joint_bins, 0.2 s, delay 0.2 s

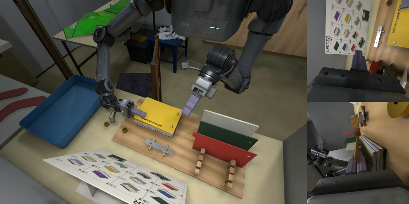R joints 44 52 -78 81 -22 56 -56, 460 -140 64, -1 100 -10, 0 -10 -100, 6. L joints 10 0 -23 134 3 -94 104, 495 78 259, 72 -25 -65, -67 0 -74, 0. Torso joints 412. Base. Camera 817 141 704, -55 -33 -77, -43 90 -7

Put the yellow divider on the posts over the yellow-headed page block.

128 129 128 129 128 126 127 0 128 128 128 128 128 128 128 0 128 128 128 128
